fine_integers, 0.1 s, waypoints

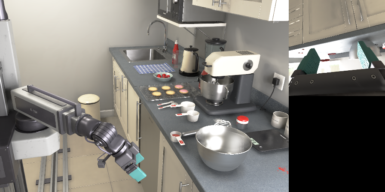R 431 -365 1032, 63 -12 -77, 18 98 -1, 88. Base. Camera 223 -1155 1658, 25 89 -39, 96 -26 2
43089,-36549,103167,2208,24397,-880,8800,0,0,0

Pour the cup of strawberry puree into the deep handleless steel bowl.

48049,-30890,103249,-1524,24423,469,8151,1,10,-2
